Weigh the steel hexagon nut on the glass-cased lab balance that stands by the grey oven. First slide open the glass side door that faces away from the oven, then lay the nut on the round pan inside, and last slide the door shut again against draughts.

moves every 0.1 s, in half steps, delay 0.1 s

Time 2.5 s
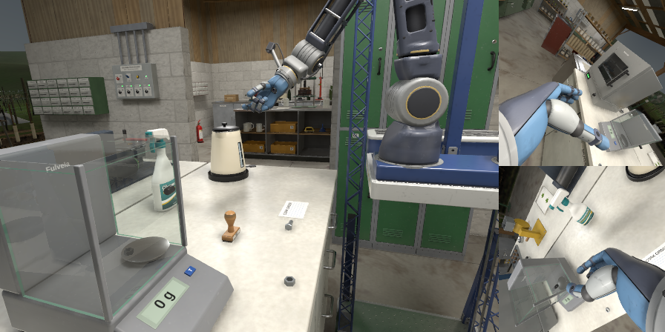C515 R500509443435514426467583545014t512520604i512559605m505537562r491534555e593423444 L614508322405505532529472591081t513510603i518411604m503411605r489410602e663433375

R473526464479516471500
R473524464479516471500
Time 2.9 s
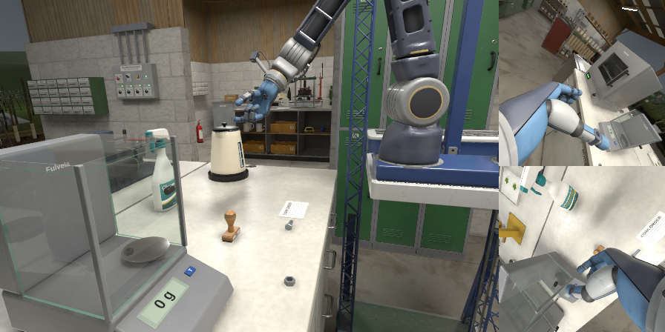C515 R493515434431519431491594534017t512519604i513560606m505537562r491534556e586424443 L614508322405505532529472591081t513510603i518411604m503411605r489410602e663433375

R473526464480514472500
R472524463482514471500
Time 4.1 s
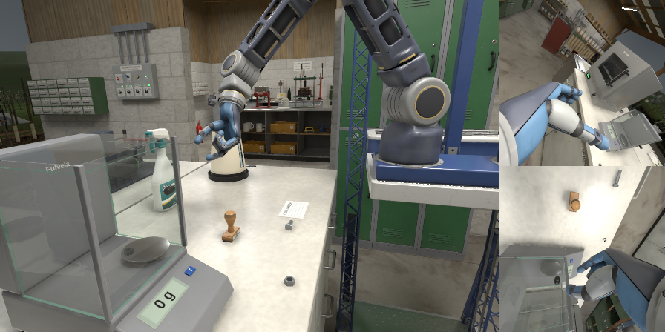C515 R475532409429538441556581485017t512519604i513560606m505537562r491534556e556436436 L614508322405505532529472591081t513510603i518411604m503411605r489410602e663433375

R473526464479514471500
R473526467479514471500
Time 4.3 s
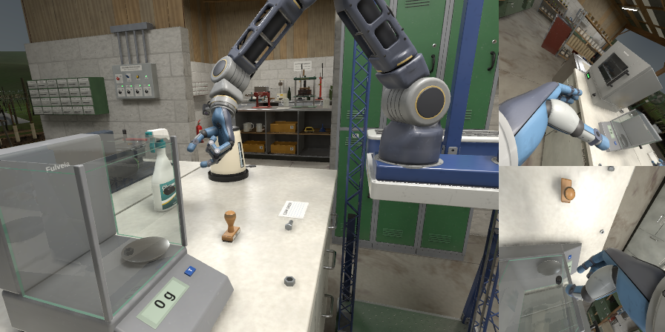C515 R472535405430542442564573476017t512519604i513560606m505537562r491534556e551440434 L614508322405505532529472591081t513510603i518411604m503411605r489410602e663433375

R475524471483514473500
R477522476486512478500
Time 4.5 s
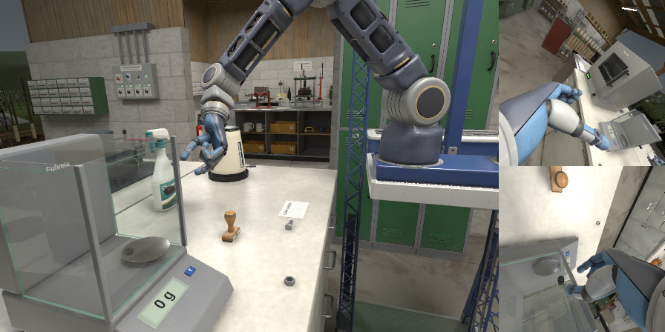C515 R469539401432546443570564468017t512519604i513560606m505537562r491534556e545445433 L614508322405505532529472591081t513510603i518411604m503411605r489410602e663433375

R483516482489508484500
R491508491492504490500
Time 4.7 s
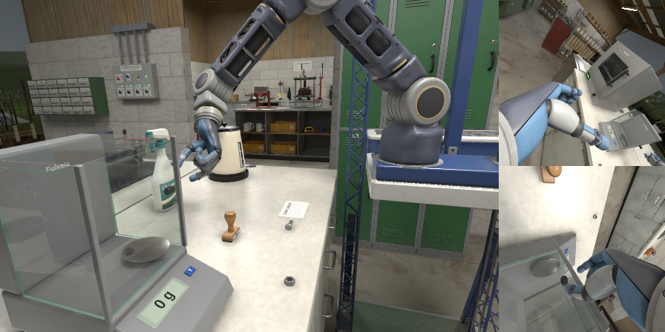C515 R466541399433548443573557462017t512519604i513560606m505537562r491534556e541448432 L614508322405505532529472591081t513510603i518411604m503411605r489410602e663433375

R495502496495502496500
hold
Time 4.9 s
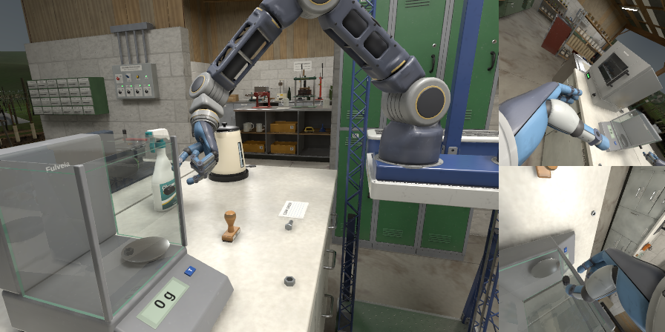C515 R466542398434549443574554460017t512519604i513560606m505537562r491534556e539451432 L614508322405505532529472591081t513510603i518411604m503411605r489410602e663433375

R500500500
hold
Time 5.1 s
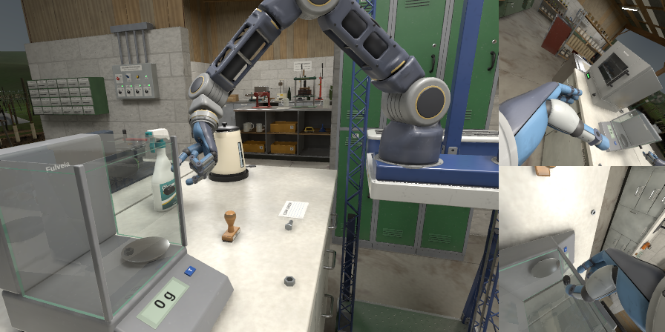C515 R465542397434549443575553460017t512519604i513560606m505537562r491534556e539451432 L614508322405505532529472591081t513510603i518411604m503411605r489410602e663433375

hold
hold
R501498502499502498500
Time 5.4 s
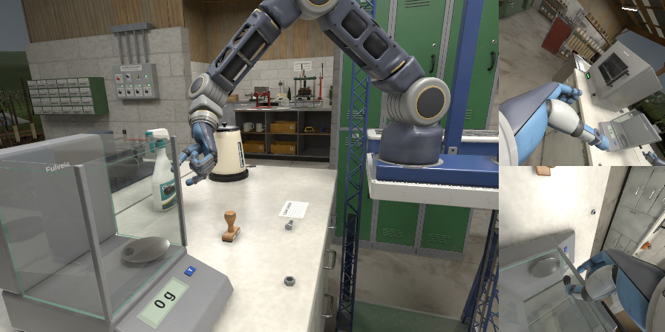C515 R465542397434549443575553460017t512519604i513560606m505537562r491534556e539451432 L614508322405505532529472591081t513510603i518411604m503411605r489410602e663433375

R500500500t500501500i500499500
R490506490500500500500
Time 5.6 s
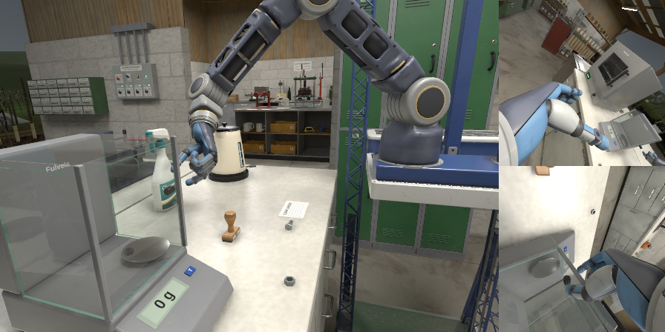C515 R465542397434549443575552459017t512519604i513560606m505537562r491534556e539451432 L614508322405505532529472591081t513510603i518411604m503411605r489410602e663433375

R479512479i500498500
R479512475t501506499i501494499m500500499r500500499
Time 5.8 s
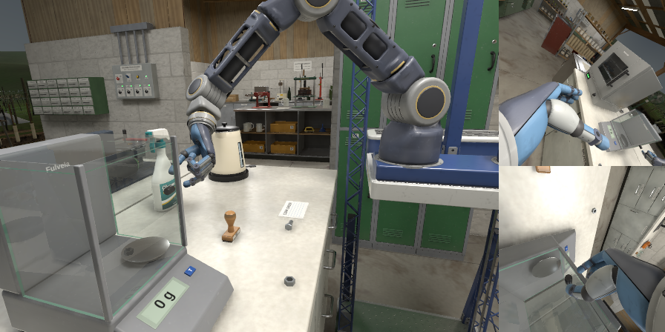C515 R464543396434549443575552459016t512519604i513559606m505537562r491534556e538452431 L614508322405505532529472591081t513510603i518411604m503411605r489410602e663433375

R486506478t500504500i500494500m500500501r501500500
R494502485t500504500i500495500r501500500
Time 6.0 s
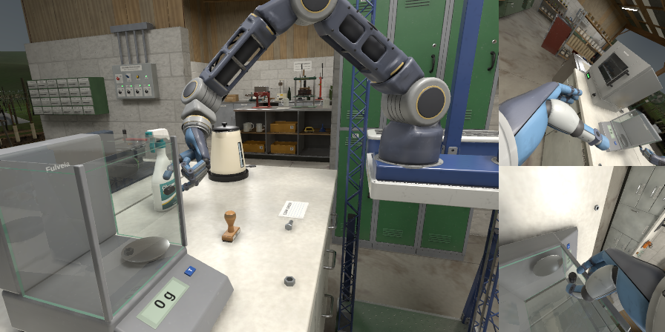C515 R461545393434549443575552459012t513522604i513556605m505537562r491534555e536455430 L614508322405505532529472591081t513510603i518411604m503411605r489410602e663433375

R496500493t500502501i500501500m500500501r500500501
R496500497t500503501
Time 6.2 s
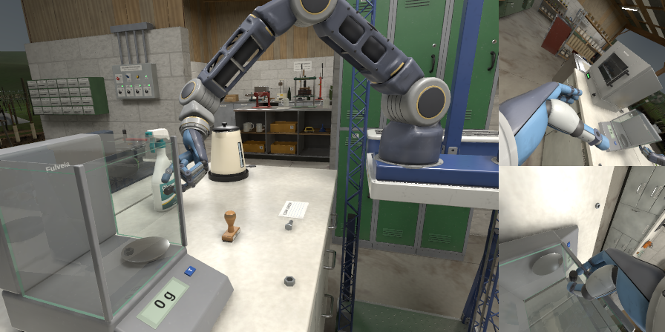C515 R461545391434549443575552459009t513524604i513555606m505537563r492534555e535456429 L614508322405505532529472591081t513510603i518411604m503411605r489410602e663433375

R490498503t500504499i501493498m500500499r499500500
R470498512t501511496i502484495m500500497r500500498
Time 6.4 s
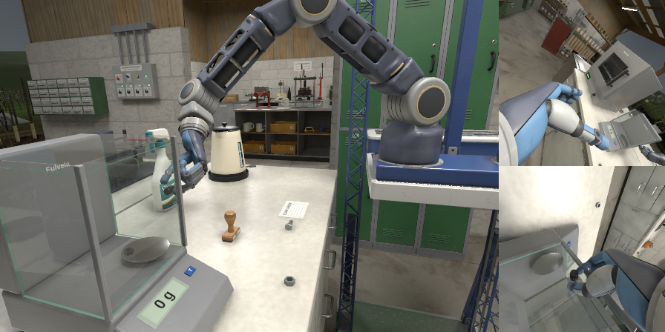C515 R460545391434549443575552459008t513525605i513556605m505537563r492534556e535456429 L614508322405505532529472591081t513510603i518411604m503411605r489410602e663433375

R446498523t502518493i504476492
R425498530m500500497r500500497
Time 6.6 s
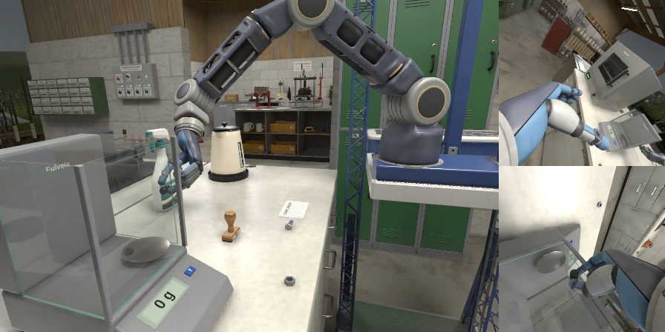C515 R457545392435549443575552459001t513531603i513553605m505537561r492534555e534458429 L614508322405505532529472591081t513510603i518411604m503411605r489410602e663433375

R418496537t501510496m500500497
R420500538i496488495r500500498
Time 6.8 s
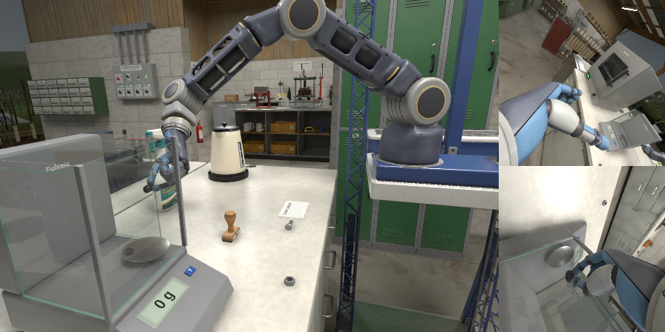C515 R448545394435549443575552459000t513537601i521544603m505537559r492534553e530463429 L614508322405505532529472591081t513510603i518411604m503411605r489410602e663433375

R431498532t500488505i492510503m500500503r500500503
R447496525i491512503r500500503
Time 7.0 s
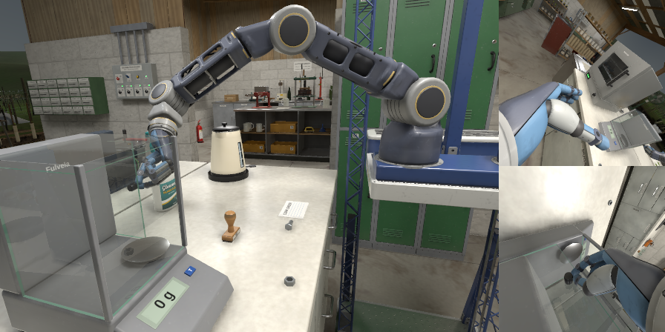C515 R440546398435550443575552459000t512539600i519543603m505537558r492534552e525470431 L614508322405505532529472591081t513510603i518411604m503411605r489410602e663433375

R466496517m500500504
Rt501492502i497503500
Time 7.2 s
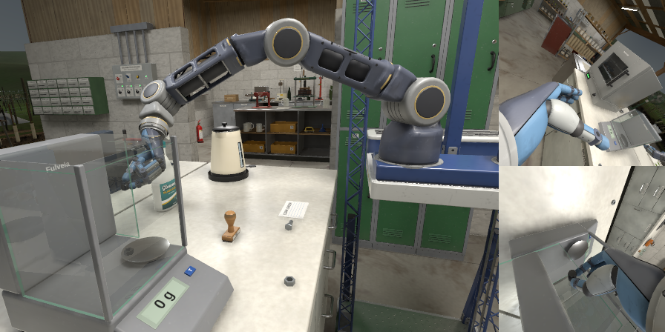C515 R436545400435550443575552459003t512530604i513554606m505537561r492534555e522476432 L614507322405505532529472591081t513510603i518411604m503411605r489410602e663432375

Rt500497500
R501498502500500500500t500499500i499496499
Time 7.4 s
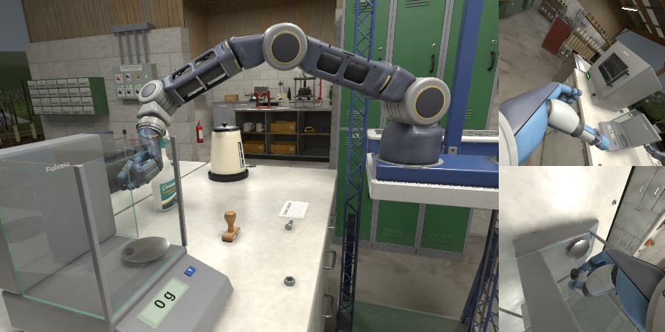C515 R435545400435549443575552459008t513526605i512557606m506537562r492534555e522478433 L614508322405505532529472591081t513510603i518411604m503411605r489410602e663433375

Ri500495499
Rt500501500i500494499
Ri500493499
Ri500493499
Rt500498500i500494499
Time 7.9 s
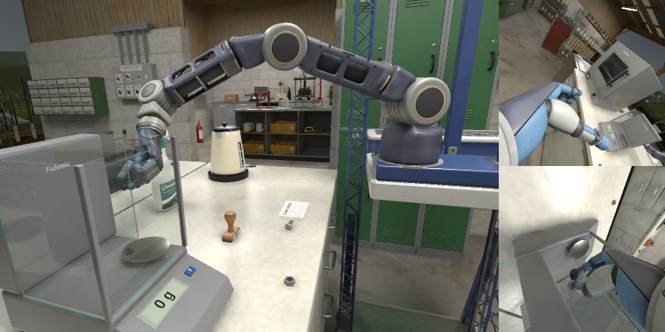C515 R435545400435550443575552459007t513526605i512556606m506537562r492534555e522478433 L614508322405505532529472591081t513510603i518411604m503411605r489410602e663433375

R505502518t500491500i499502499
R516510541500500500500i499504499
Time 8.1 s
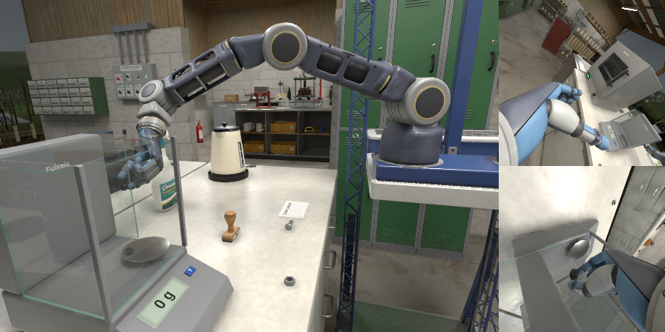C515 R435545400435550443575552460008t513526605i512555606m506537562r492534555e522478433 L614508322405505532529472591081t513510603i518411604m503411605r489410602e663433375

R540522539501496493500i499504499
R569532512499492487500i500504499
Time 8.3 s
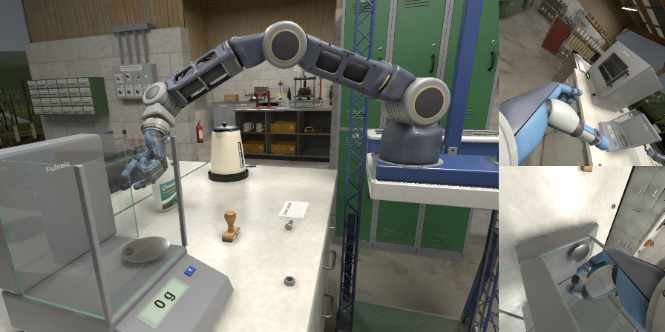C515 R437547405435550443576551460015t513519605i512558605m506537562r492534555e522477435 L614508322405505532529472591081t513510603i518411604m503411605r489410602e663433375

R587540488500490484500i500503500
R592542476501488481500
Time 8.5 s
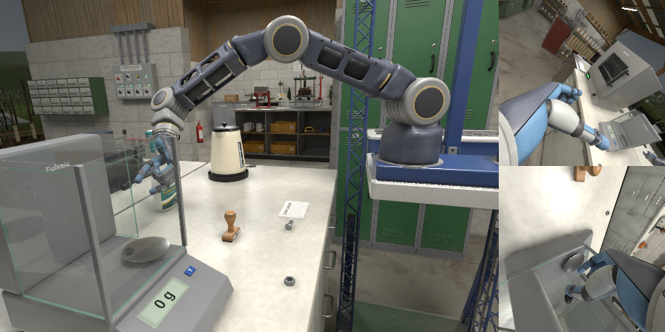C515 R445551405440553440580547462018t513518605i512560605m506537562r492534555e523474435 L614508322405505532529472591081t513510603i518411604m503411605r489410602e663433375

R594542471501488481500
R593542469501488481500
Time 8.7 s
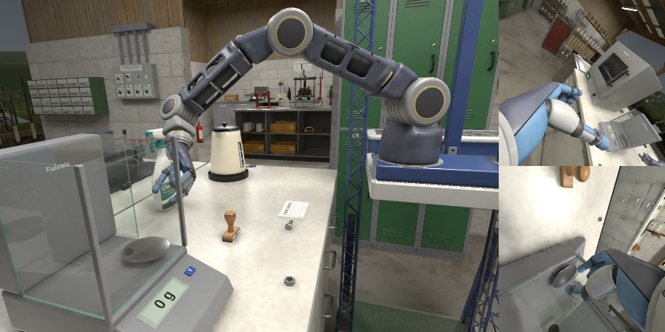C515 R455556402447558438584541466019t513518605i512561605m506537562r492534555e525471434 L614508322405505532529472591081t513510603i518411604m503411605r489410602e663433375

R593542469500488479500
R590542468500488479500
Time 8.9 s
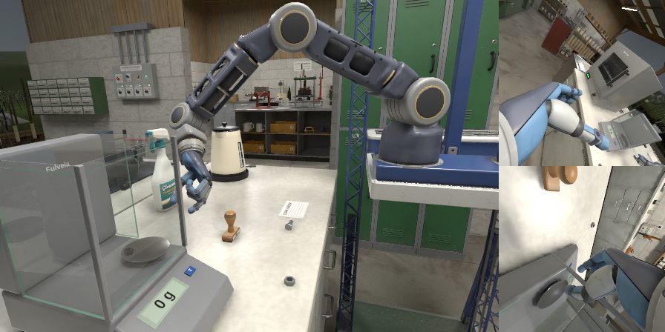C515 R466561399453561436588536470019t512518605i512562605m506537562r492534555e526469432 L614508322405505532529472591081t513510603i518411604m503411605r489410602e663433375

R591542470501488481500
R591542470501488481500
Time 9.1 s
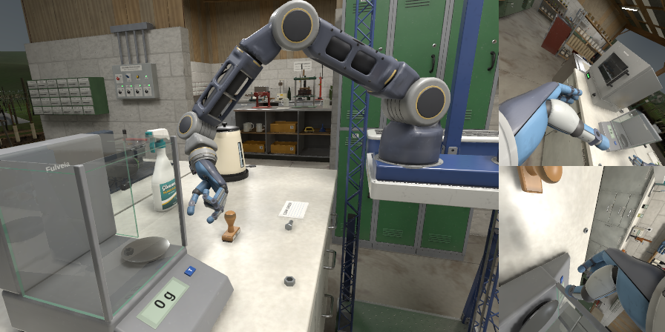C515 R475566395461565434592529474019t512518605i512562605m506537562r492534555e527468429 L614508322405505532529472591081t513510603i518411604m503411605r489410602e663433375

R591542470501488481500
R591544470499488482500
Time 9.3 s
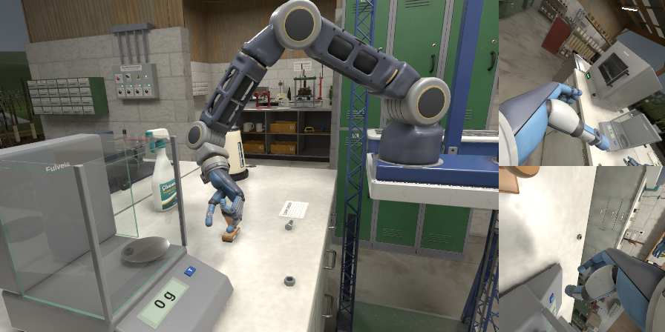C515 R486571392468567433595523478019t512518605i512562605m506537562r492534555e527468427 L614508322405505532529472591081t513510603i518411604m503411605r489410602e663433375

R592542467499488482500
R590542468500488479500
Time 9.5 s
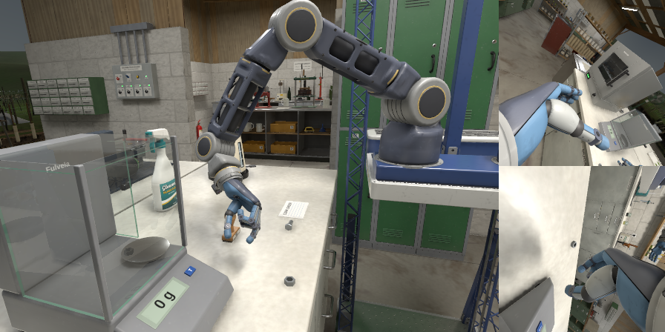C515 R496576389476569432597516482019t512518605i512562605m506537562r492534555e527469425 L614508322405505532529472591081t513510603i518411604m503411605r489410602e663433375

R585540471501490481500
R576536476500490484500
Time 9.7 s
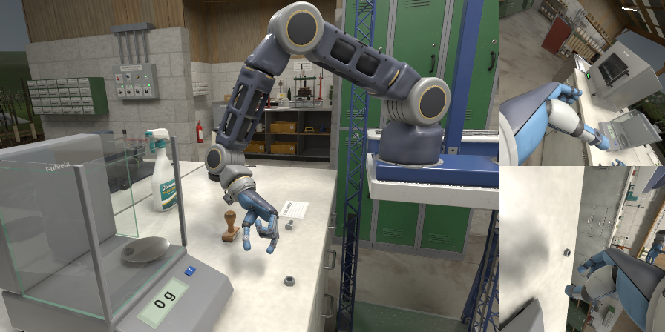C515 R505580385484571431599509486019t513518605i512562605m506537562r492534555e526471422 L614508322405505532529472591081t513510603i518411604m503411605r489410602e663433375

R560526480500492488500
R541518487500496491500
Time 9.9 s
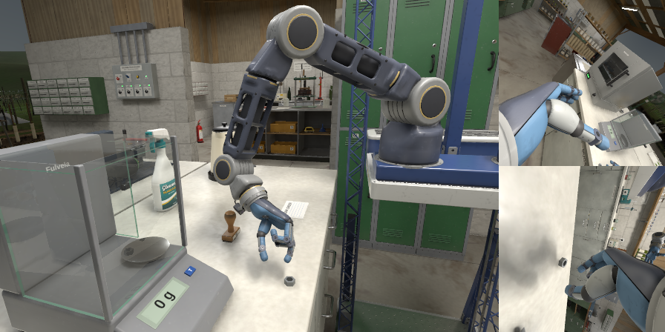C515 R512583383489571431599505489019t512518605i512562605m506537562r492534555e526474419 L614508322405505532529472591081t513510603i518411604m503411605r489410602e663433375

R522508495500498496500
R511504499
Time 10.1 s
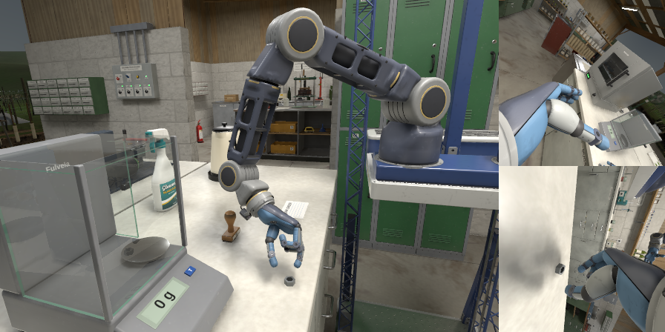C515 R517586381493572431600501490019t513518605i512562605m506537562r492534555e526475418 L614508322405505532529472591081t513510603i518411604m503411605r489410602e663433375

R504500500500498500500
hold
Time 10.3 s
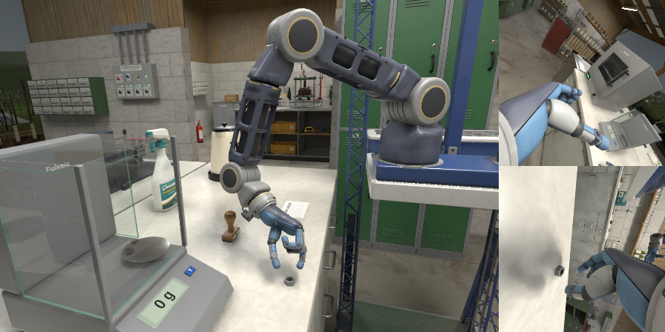C515 R518586381493572431600501491019t513518605i512562605m506537562r492534555e525476417 L614508322405505532529472591081t513510603i518411604m503411605r489410602e663432375

R501498502
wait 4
R502496503
hold
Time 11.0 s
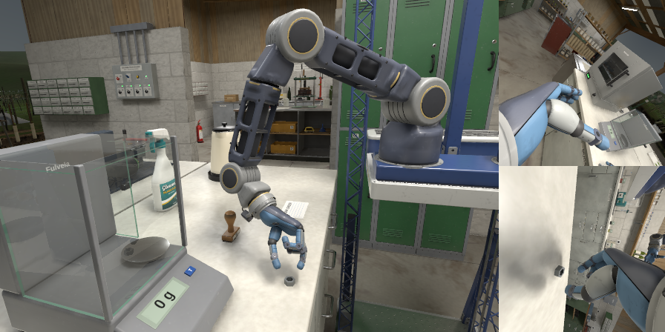C515 R518586381494572431600501492019t513518605i512562605m506537562r492534555e525476417 L614508322405505532529472591081t513510603i518411604m503411605r489410602e663433375

hold
R501502502
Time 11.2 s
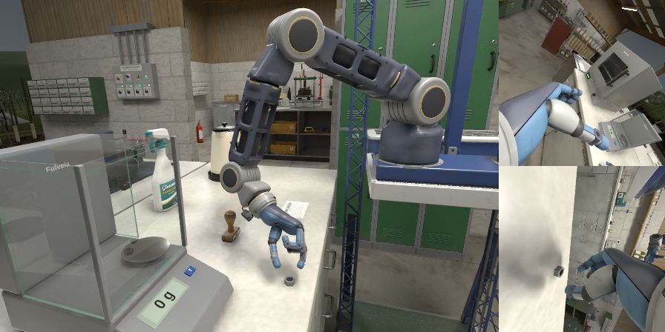C515 R518586381494572431600501492019t512518605i512562605m506537562r492534555e526475417 L614508322405505532529472591081t513510603i518411604m503411605r489410602e663433375

R503518501
R504536500
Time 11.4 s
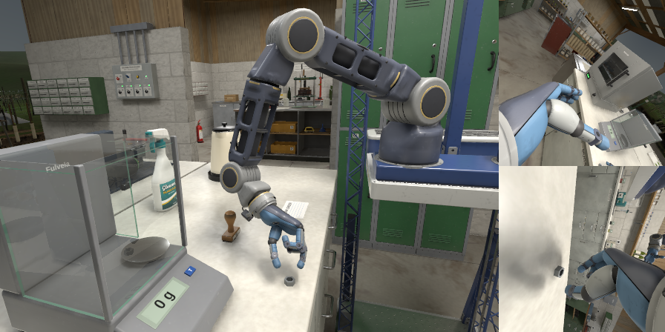C515 R518586381494572431600501492019t513518605i512562605m506537562r492534555e525476417 L614508322405505532529472591081t513510603i518411604m503411605r489410602e663433375

R503536501
R503528501t500506500i500494500
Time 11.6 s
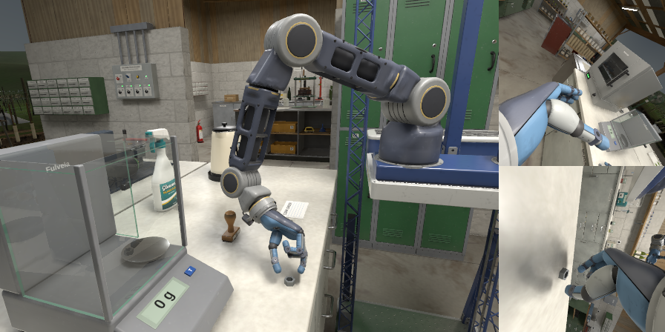C515 R518590381494572431600501492019t512518605i512562605m506537562r492534555e524479417 L614508322405505532529472591081t513510603i518411604m503411605r489410602e663433375

R501516502i501489500
R501506502t500506500
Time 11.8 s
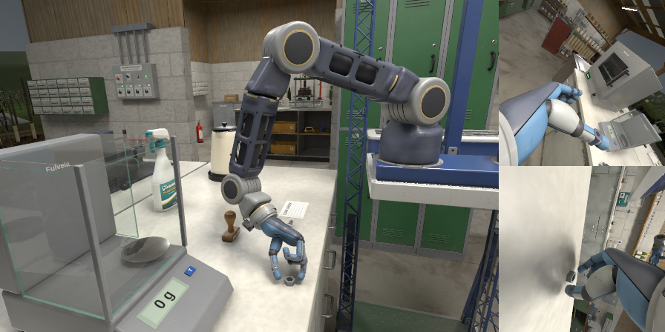C515 R518593381494572431600501492017t513518605i512561605m506537562r492534555e523482417 L614508322405505532529472591081t513510603i518411604m503411605r489410602e663433375

R501500502t500505500i501495500
Rt500500499i500499500
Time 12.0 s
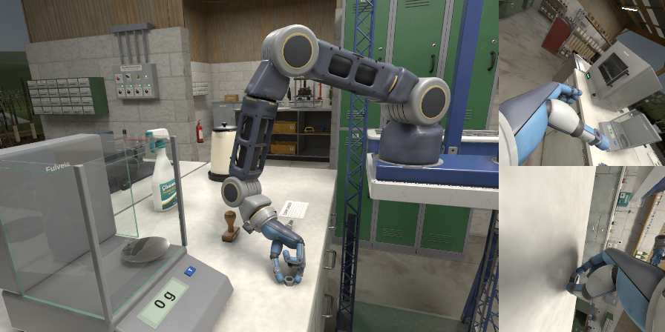C515 R518594381494572431600501492010t513523605i513553605m506537562r492534555e523483417 L614508322405505532529472591081t513510603i518411604m503411605r489410602e663433375

Rt501504499i501496499
Rt501508497i501491497m500500497r500500498
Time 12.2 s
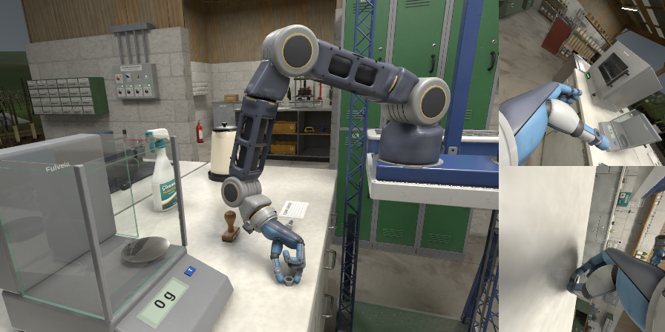C515 R518595381494572431600501492009t512523605i513553606m506537562r492534555e523483417 L614508322405505532529472591081t513510603i518411604m503411605r489410602e663432375

Rt501510498i502490497
R501496502t500507499i501493498r500500497
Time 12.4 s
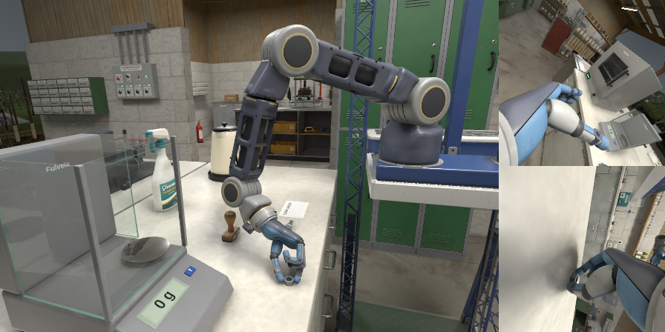C515 R518595381494572431600501492008t513524604i513552605m506537562r492534555e523483417 L614508322405505532529472591081t513510603i518411604m503411605r489410602e663433375

R501490502t500507498i501493498m500500497
R497472502r500500498
